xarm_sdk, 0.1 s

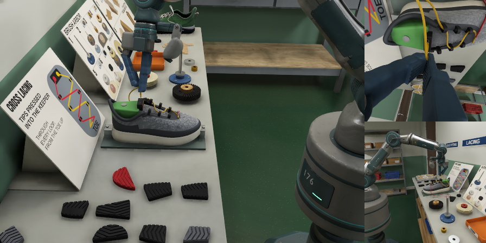R 644 -245 1026, 23 35 -91, -84 55 0, 0. Base. Camera 849 650 1502, -29 -79 -54, -94 34 2
arm.set_servo_cartesian([643.8, -244.9, 1025.5, 179.8, 24.5, -123.4])
arm.set_gripper_position(0)
base.move(0.0, 0.0, 0.0)

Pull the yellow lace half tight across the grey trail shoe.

arm.set_servo_cartesian([643.7, -244.9, 1025.4, 180.7, 25.0, -124.9])
